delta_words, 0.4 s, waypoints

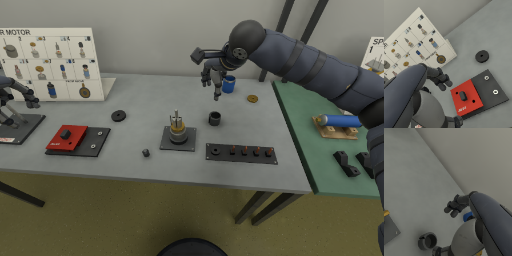R 64 345 458, 0 100 0, -33 0 95, 64, tips 15 7 124, 24 86 125, 6 86 125, -10 40 64, -21 39 58. L -433 304 306, 1 100 0, 1 0 -100, 56, tips 15 -11 124, 24 -82 126, 7 -82 125, -10 -41 66, -21 -39 59. Base. Head 0 50. Camera 526, 0 76 64, 100 0 0

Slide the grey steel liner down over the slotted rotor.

R right 28 down 76 away 17 ccw 6t500500500m500500500r500500502l500500502 L left 1t500500500i500500500m500500500r500500500l500500500 B500500500
